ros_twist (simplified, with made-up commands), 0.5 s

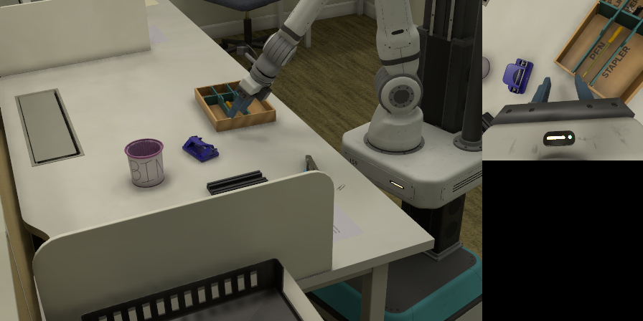R 375 -295 71, 34 -43 -83, -91 -39 -17, 48. Base. Camera 1336 1058 870, -50 -70 -50, -80 60 -5

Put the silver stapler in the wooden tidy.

twist: {linear: {x: 0.054, y: 0.257, z: -0.004}, angular: {x: 0.08, y: 0.15, z: -0.82}}
gripper: {position: 0.048}
cmd_vel: {linear: {x: 0.000, y: 0.000}, angular: {z: 0.000}}
